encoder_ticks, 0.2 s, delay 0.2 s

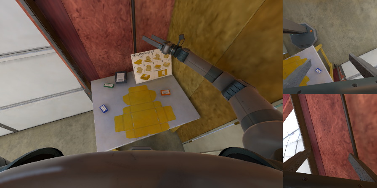R joints 55 33 -61 77 -11 20 -86, 818 -51 507, 56 82 12, 79 -48 -38, 128. L joints 70 132 -51 134 116 -98 8, 162 559 605, 0 0 -100, 0 100 0, 128. Torso joints 941. Base. Head 0 57. Camera 123 1 893, 54 0 -84, 0 -100 0
2670,2418,1350,2929,1928,2273,1070,128,2848,3548,1468,3569,3370,938,2141,128,941,0,0,2048,2047,2700

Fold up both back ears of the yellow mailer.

2651,2423,1365,2932,1949,2239,1089,128,2847,3547,1469,3569,3370,938,2141,128,941,0,0,2048,2047,2699
